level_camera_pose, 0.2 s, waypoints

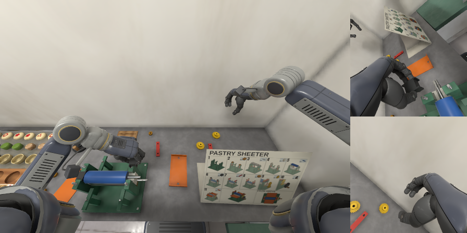R 269 388 400, 0 100 -1, -18 0 98, 41, tips 15 19 125, 24 74 126, 6 75 126, -10 40 66, -21 39 59. L -169 469 181, 1 100 1, -100 1 -6, 22, tips 15 -28 124, 24 -65 125, 6 -65 125, -10 -42 56, -22 -41 51. Base. Head 0 48. Camera 1528, 0 75 67, 100 0 0
R567597350500600499482500598041t500500500i500500500m500500500r500500500l500500500 L458617295501600501400501494022t500500500i500500500m500500500r500500500l500500500 B500500500 E500500

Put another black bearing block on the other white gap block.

R567597350500600500482500598041 L451623286500600500400500499008t503475491i498513496m500513495l501500500
